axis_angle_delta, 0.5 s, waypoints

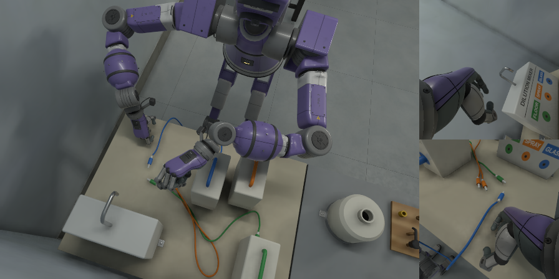R 388 -274 793, -46 19 -87, 88 23 -42, 28, tips 16 16 107, 16 75 108, 7 44 75, -10 40 66. L 649 -67 1057, 69 -6 -72, -54 62 -57, 12, tips 17 -28 106, 17 -66 108, 7 -43 74, -10 -40 66. Base. Camera 802 68 1840, -40 -9 -91, -35 94 5

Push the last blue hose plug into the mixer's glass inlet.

right position: 0.0 0.0 1.1; gripper: 2.7; thumb: 0.0 0.1 -0.1; index: 0.0 0.0 0.0; middle: 0.0 0.0 0.0; ring: 0.0 0.0 0.0
left position: -3.2 3.8 0.6; rotation: -0.74 0.47 0.49 19.8; gripper: 1.2; thumb: 0.0 0.0 0.0; index: 0.0 -0.1 0.0; middle: 0.0 0.0 -0.1; ring: 0.0 0.0 0.0
